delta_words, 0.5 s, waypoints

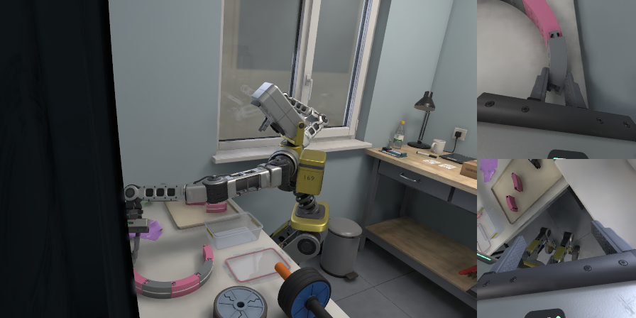R 156 376 1668, -49 83 -27, -7 26 96, 110. L -331 658 868, 6 85 -53, -99 0 -11, 26. Base. Camera 705, 2 32 95, 100 -6 0

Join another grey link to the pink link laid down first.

R right 0 L down 10 close 26 B500500500
